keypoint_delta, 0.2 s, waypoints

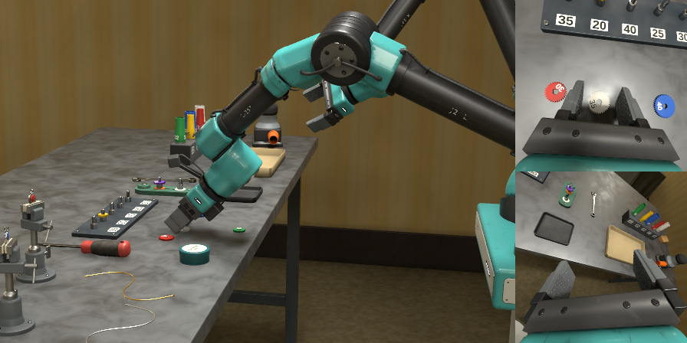R 142 340 2133, -81 49 32, -6 -61 79, 94. L -164 528 1787, -68 71 20, 28 0 96, 53. Camera 550, 0 23 97, 100 -1 0

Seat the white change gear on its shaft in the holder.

R500500500 L500502500501499504499499496
